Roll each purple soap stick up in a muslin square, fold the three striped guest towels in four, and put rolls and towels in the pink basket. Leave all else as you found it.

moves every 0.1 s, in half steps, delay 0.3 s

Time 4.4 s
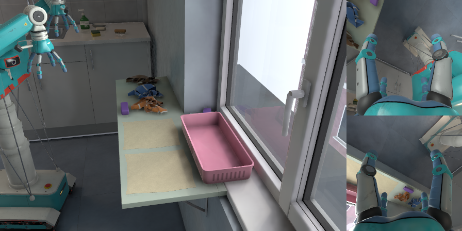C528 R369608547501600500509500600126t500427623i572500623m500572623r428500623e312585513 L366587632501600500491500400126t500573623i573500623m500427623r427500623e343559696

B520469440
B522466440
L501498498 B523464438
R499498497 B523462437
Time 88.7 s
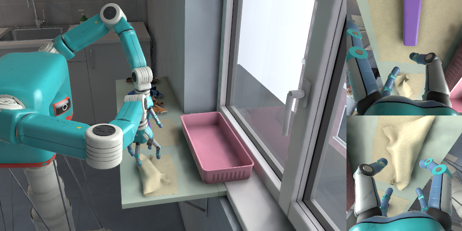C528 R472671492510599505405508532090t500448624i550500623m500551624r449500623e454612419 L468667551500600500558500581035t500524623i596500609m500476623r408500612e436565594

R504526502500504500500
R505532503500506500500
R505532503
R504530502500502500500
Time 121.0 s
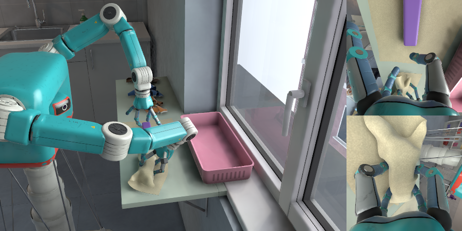C528 R473685497431572503452451573061t500456621i530500623m500530623r455500622e454629451 L468667551500600500558500581035t500524623i596500609m500476623r408500612e436565594

R496502498t500500501m500496499
Rt500500501r503500501
Rr503500500
Rt500500501
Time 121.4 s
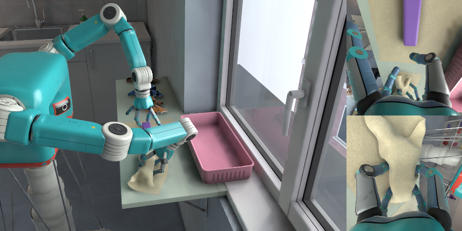C528 R473685497431572503452451573060t500457622i532500624m500530624r455500622e454629451 L468667551500600500558500581035t500524623i596500609m500476623r408500612e436565594

hold
hold
hold
hold
R496500498
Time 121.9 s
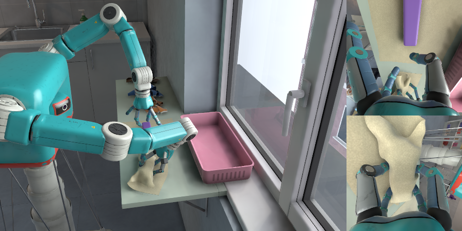C528 R473685496431572503452451573060t500457623i532500624m500530624r455500623e454629451 L468667551500600500558500581035t500524623i596500609m500476623r408500612e436565594

R496498498
R498498499
R501496498t500500499
R503496499
R504496500
R504496500
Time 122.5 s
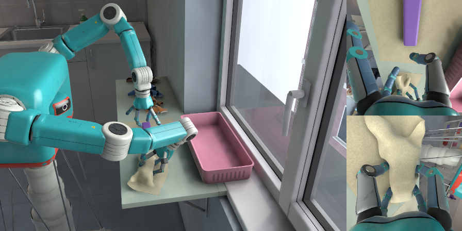C528 R473684496431572503452451573061t500456623i532500624m500530624r455500623e454629452 L468667551500600500558500581035t500524623i596500609m500476623r408500612e436565594

R504496500t500501500
R504496500
R504496500
R504496500
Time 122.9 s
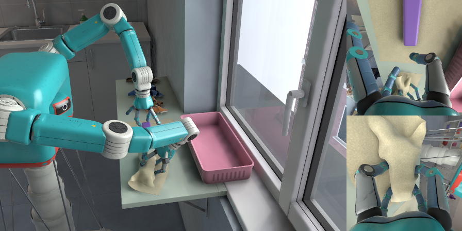C528 R475684496431572503452451573062t500455622i531500624m500530624r455500623e454628454 L468667551500600500558500581035t500524623i596500609m500476623r408500612e436565594

R504496500
R504494500
R504494500
R504496500
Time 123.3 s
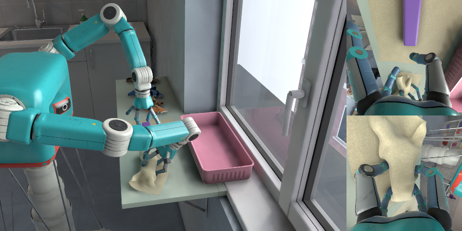C528 R476684496431572503452451573062t500455622i531500624m500530624r455500623e454628456 L468667551500600500558500581035t500524623i596500609m500476623r408500612e436565594

R504496500
R504496500
R503496499
hold
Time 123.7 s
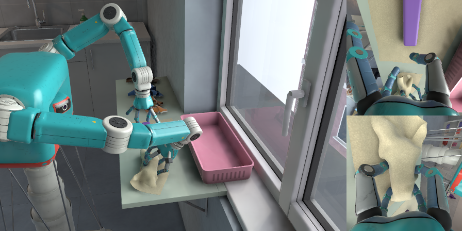C528 R477684496431572503452451573062t500455622i531500624m500530624r455500623e453627459 L468667551500600500558500581035t500524623i596500609m500476623r408500612e436565594

hold
R500496500
hold
hold
hold
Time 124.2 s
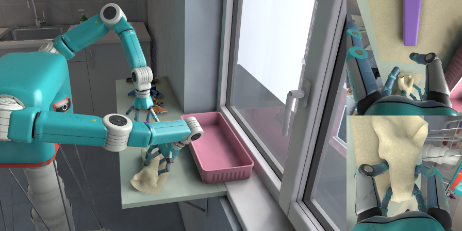C528 R478684496431572503452451573062t500455622i531500624m500530624r455500623e453627461 L468667551500600500558500581035t500524623i596500609m500476623r408500612e436565594

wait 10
R498494499
R498490499
R496488500
R491488500
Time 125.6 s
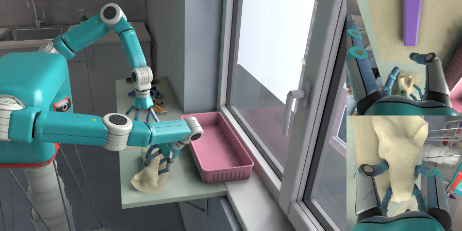C528 R478684496431572503452451573062t500455622i531500624m500530624r455500623e453627461 L468667551500600500558500581035t500524623i596500609m500476623r408500612e436565594

R489492499
R487496500
R484498501
R485496499e504498478
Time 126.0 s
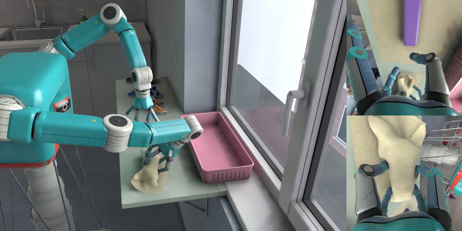C528 R477682496431572503452451573062t500455622i531500624m500530624r455500623e454627457 L468667551500600500558500581035t500524623i596500609m500476623r408500612e436565594

R485496499
R484496501
R484496501
R487496500
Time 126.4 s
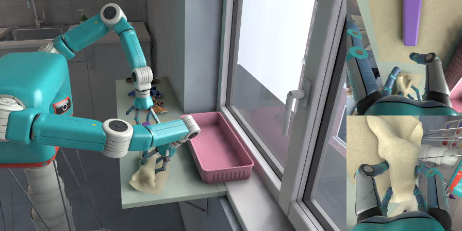C528 R474682496431572503452451573062t500455622i531500624m500530624r455500623e455627451 L468667551500600500558500581035t500524623i596500609m500476623r408500612e436565594

R487498500
R485498499
R484496501
R484496501
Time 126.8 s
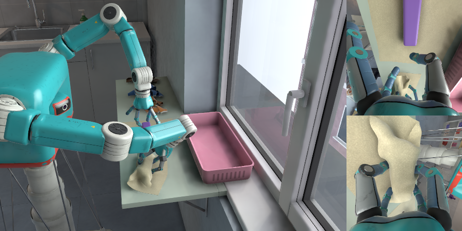C528 R471682496431572503452451573062t500455622i531500624m500530624r455500623e455628448 L468667551500600500558500581035t500524623i596500609m500476623r408500612e436565594

R484496501
R487496500
R487498500
R487498500
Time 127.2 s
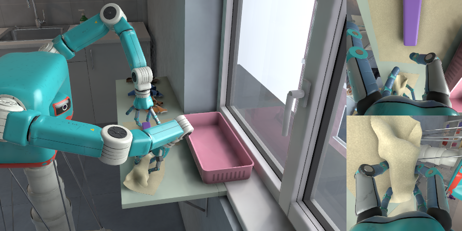C528 R468682497431572503452451573062t500455622i531500624m500530624r455500623e455629444 L468667551500600500558500581035t500524623i596500609m500476623r408500612e436565594

R488502501
R491506500
R494506499
hold
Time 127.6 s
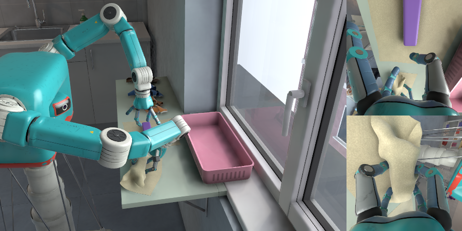C528 R466682497431572503452451573062t500455622i531500624m500530624r455500623e455629443 L468667551500600500558500581035t500524623i596500609m500476623r408500612e436565594

R498500499
hold
hold
hold
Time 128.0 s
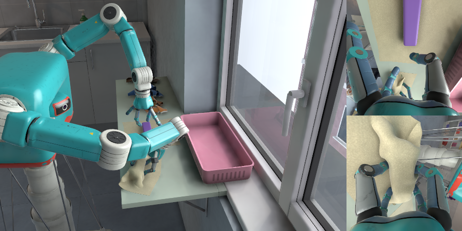C528 R465684497431572503452451573062t500455622i531500624m500530624r455500623e454630442 L468667551500600500558500581035t500524623i596500609m500476623r408500612e436565594

Le501506507
Le506524528
L496498500e509538545
Le508544547
L498498499e507548544
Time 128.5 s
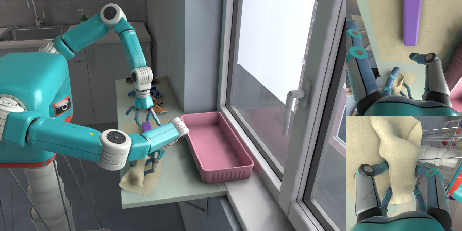C528 R465684497431572503452451573062t500455622i531500624m500530624r455500623e454631442 L468667551500600500558500581035t500524623i596500609m500476623r408500612e436567597

Le507552539
Le505554538
Le505558536
L496496498e504564533
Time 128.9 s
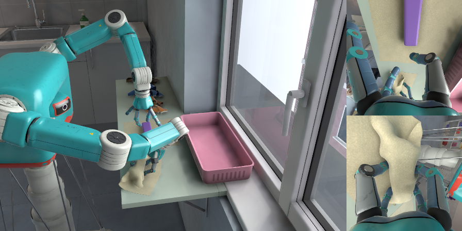C528 R465684497431572503452451573062t500455622i531500624m500530624r455500623e454631442 L467667551500600500558500581035t500524623i596500609m500476623r408500612e438578606

Le503564526
L498498499500502500500e502566523
L496498496499504497500t500495500m500505500e502550514
L487496489501510494500e498522504
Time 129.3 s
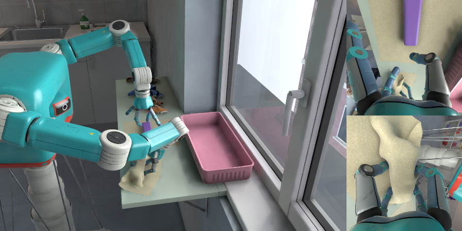C528 R465684497431572503452451573062t500455622i531500624m500530624r455500623e454631442 L467667551500600500558500582035t500524623i596500609m500476623r408500612e439591614

L475496483503516490500m500505500
L467492477503524486500t500498499m500504498
L460494473504528482500t500491496i498500502m500513494r497500498
R497496501 L461494471504528482500t500498499i501500500m500504498r496500496
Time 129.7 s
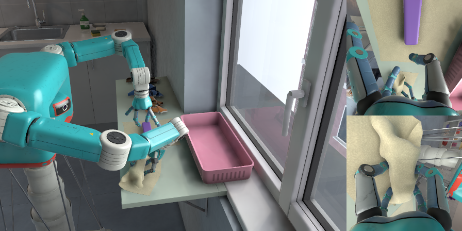C528 R465684497431572503452451573062t500455622i531500624m500530624r455500623e454630442 L466667550503600501562498578028t500520623i596500609m500479623r408500612e439597615

L461494471504528482500t500492497i497500502m500512495r498500498
L462492472504528482500t500489494i495500504m500517491r502500501
L461492471504528484500t500487493i493500505m500518489r505500504
L460494473504528484500t500507504i503500497m500489506r498500498
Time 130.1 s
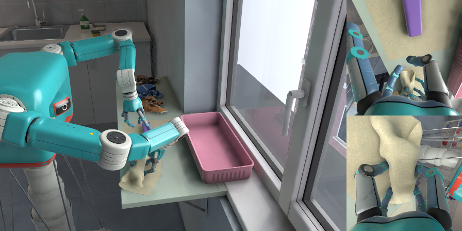C528 R465684497431572503452451573062t500455622i531500624m500530624r455500622e454631442 L458666544516599502576486564014t500515621i596500609m500487620r406500611e440595612

L463498471504528482500i505500496m500484508r496500497
L469504464508526479500
L478514455509522478500e520504432
L484522447510520476500i503500497e520510414
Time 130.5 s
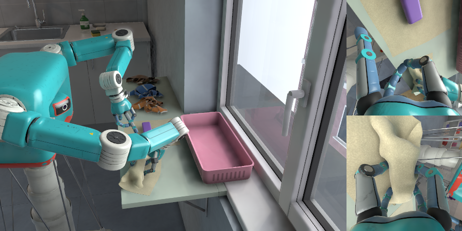C528 R465684497431572503452451573062t500455622i531500624m500530624r455500623e454631442 L450665537530595500585474546003t500511620i588500615m500494618r407500611e443594605

Re501498503 L488528443512520475500i503500497e515518402
L489528441512520475500i503500497e508522399
L489530441511518474500e502526403
L491524451509516478500i503500497e497522420
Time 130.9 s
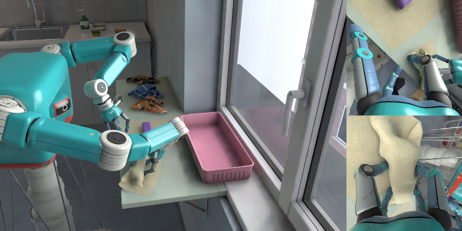C528 R465684497431572503452451573062t500455622i531500624m500530624r455500623e454630442 L446669527546589500585456528022t500518623i592500612m500483623r403500608e447596586

L495512473e496514458
Le497502487
hold
L496498500
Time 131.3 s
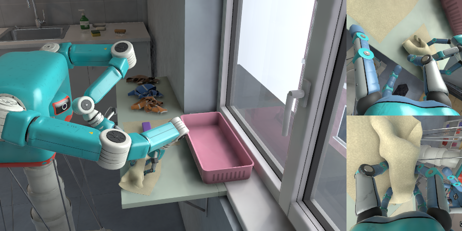C528 R465684497431572503452451573062t500455622i531500624m500530624r455500622e454631442 L445675515560580500579440514022t500518623i592500613m500482623r404500608e446601570

hold
hold
hold
L501502489501504498500t500496500i505500495m500502501
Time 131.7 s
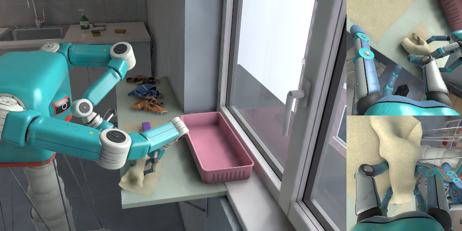C528 R465684497431572503452451573062t500455622i531500624m500530624r455500622e454630442 L445675515560580500579440514022t500518623i591500613m500482623r404500608e446600570

L503510477504508497500t500495500m500504501
L504516466505510498500t500495500
L505518458507512499500t500495500m500506500
L507520454507512499500t500495500m500506499
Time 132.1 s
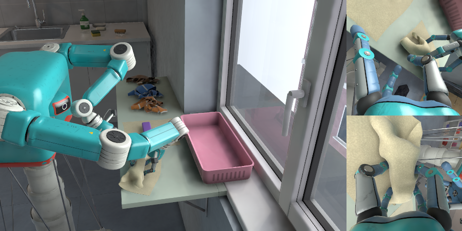C528 R465684497431572503452451573062t500455622i531500624m500530624r455500622e454630442 L445676513561579499579440512020t500516623i591500613m500483623r404500608e446601568

L507520454505512498500t500495500m500507499
L510520462505512498500t500495500m500506500
L512518470504508497500t500495500m500505500
L515516479501504498500t500495500m500505500
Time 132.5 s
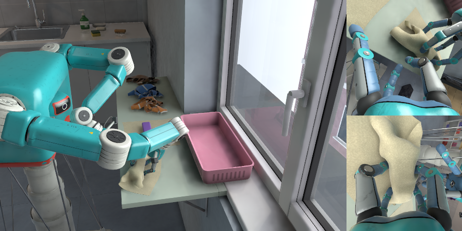C528 R465684497431572503452451573062t500454622i531500624m500530624r455500622e454630442 L447681504561579498579439502008t500510623i592500612m500489623r404500608e444605560

L517514484t500497498m500505497
L518510491t500490494i502500498m500515491r502500502
L516506495t500488492i498500502m500518488r506500505e500498496
L513502496t500495498i494500505m500507497r507500505e501494498
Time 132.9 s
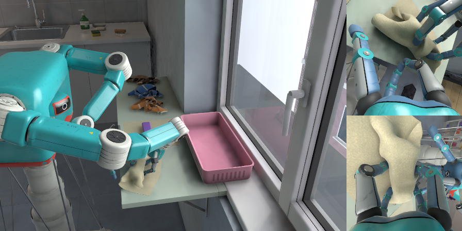C528 R465684497431572503452451573062t500454622i531500624m500530624r455500622e454630442 L450685498562578497578438496000t500505624i592500612m500493624r404500608e443608556

L513498497t500489494i497500502m500516490r506500505e501500503
L513496500t500482487m500526480r505500504
L512498499t500478483i499500501m500530474r506500504
L509498500t500479484i495500503r505500503
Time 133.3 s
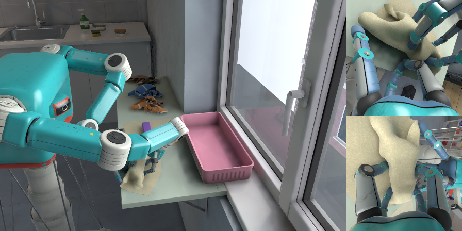C528 R465684497431572503452451573062t500454622i531500624m500530624r455500622e454630442 L454687497562578497578438496000t500504623i589500615m500495623r409500613e443607556

L506498501m500530475r503500502
Li496500502r505500503
Li496500502r506500503
Li496500502r504500502
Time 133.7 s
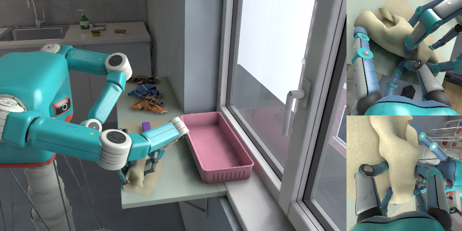C528 R465684497431572503452451573062t500454622i530500624m500530624r455500622e454630442 L457687497562578497578438496000t500502622i586500617m500495623r415500617e443608557

Li495500503r503500502
Li495500502r504500502
Li496500502r503500502
Lr501500500
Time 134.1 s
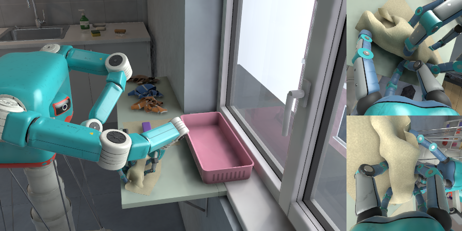C528 R465684497431572503452451573062t500454622i530500624m500530624r455500622e454630442 L457687497562578497578438496000t500502622i581500619m500495623r420500620e443607557

Li498500501r501500500
hold
Lr502500501
Lr502500501
hold
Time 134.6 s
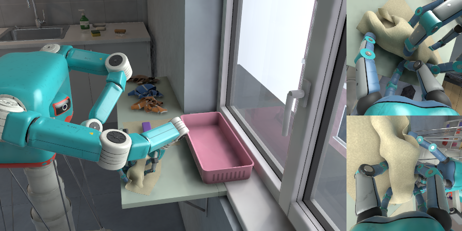C528 R465684497431572503452451573062t500454622i530500624m500530624r455500622e454630442 L457687497562578497578438496000t500502622i575500622m500495623r423500621e443607557

hold
hold
hold
hold
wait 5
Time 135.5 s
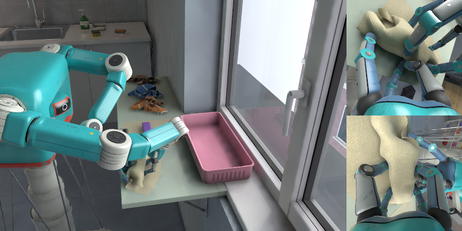C528 R465684497431572503452451573062t500454622i530500624m500530624r455500622e454630442 L457687497562578497578438496000t500502622i575500622m500495623r424500622e443607557

hold
hold
hold
hold
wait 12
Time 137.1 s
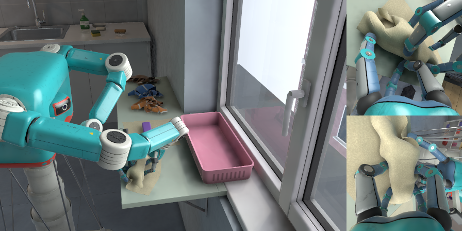C528 R465684497431572503452451573062t500454622i530500624m500530624r455500622e454630442 L457687497562578497578438496000t500502622i575500622m500495623r424500622e443607557

hold
hold
hold
hold
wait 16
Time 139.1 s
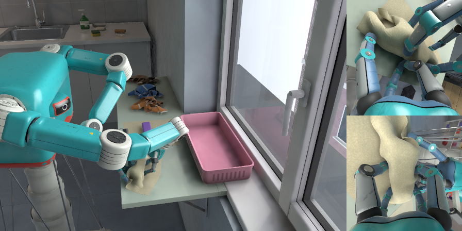C528 R465684497431572503452451573062t500454622i530500624m500530624r455500622e454630442 L457687497562578497578438496000t500502622i575500622m500495623r424500622e443607557

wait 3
R500496500t500501501i517500499m500517499r501500501
R503492499i520500499m500520498
R505488498t500502501m500520498 L501496498
R507486499i506500500m500507499 L501496498
R509486500i499500500m500499500
R509484500t500502500i498500500m500497500r502500500 L500498500
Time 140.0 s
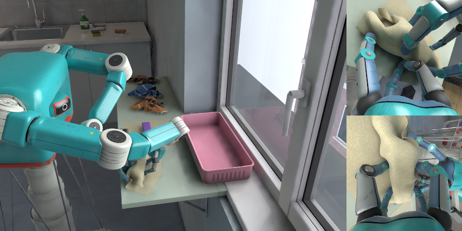C528 R466683497431572503452451573077t500455623i546500623m500546623r455500623e454630443 L457687497562578497578438496000t500502622i575500622m500495623r424500622e443607557

R509484500t500505499i492500500m500492500r508500499 L502498501
R509486500t500504499i495500500m500495500r506500499
R509486500t500498500i499500500m500500501r499500500 L500496500
R507486499i502500500m500502500
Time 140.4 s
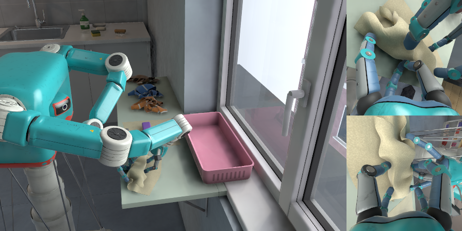C528 R468680496431572503452451573074t500457623i545500623m500545623r457500623e455628444 L458687497562578497578438496000t500502622i575500622m500495623r424500622e443607557

R507484499499500497500i503500500 L500496500
R506484501500500496500r497500500 L500496500
R506484501501500494500 L501496498
R505484498499500493500 L501496498
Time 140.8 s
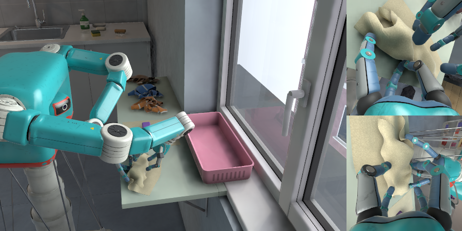C528 R470678496431572503452451573075t500456623i544500623m500544623r457500623e455626445 L458687497562578497578438496000t500502622i575500622m500495623r424500622e443607557

R505484498499500493500 L500496500
R504482500499500493500 L502494501
R504482500499500493500
R504484500499500493500 L500496500
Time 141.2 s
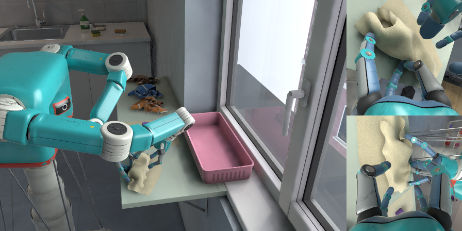C528 R472675496434575503450453573075t500456623i545500623m500544623r455500623e456625444 L458687496562578497578438496000t500502622i575500622m500495623r424500622e443607557

R504484500501500494500 L500496500
R503482499501500494500
R503482499500500491500 L501494498
R503482499500500491500e504482491 L503494499
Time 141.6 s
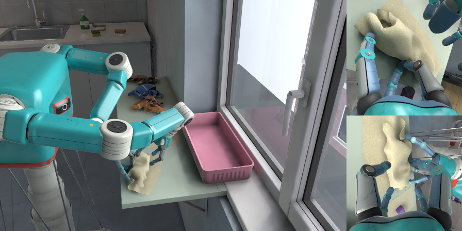C528 R473672496439579503447457573075t500456623i545500623m500544623r455500623e457622442 L459686497562578497578438496000t500502622i575500622m500495623r424500622e443607557

R503482499499500493500
R503482499499500493500 L500496500
R503482499501500494500 L500496500
R502482501501500494500
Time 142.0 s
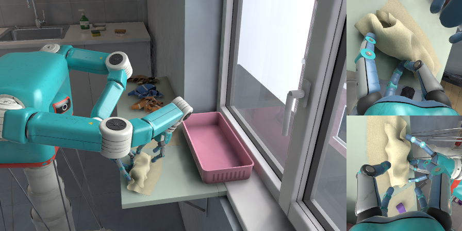C528 R475668496444583502445460573075t500456623i545500623m500544623r455500623e457618440 L460686496562578497578438496000t500502622i575500622m500495623r424500622e444606557

R502482501499500493500 L500496500
R503482499499500493500 L502494501
R501482498499500493500
R500482500500500491500 L501496498
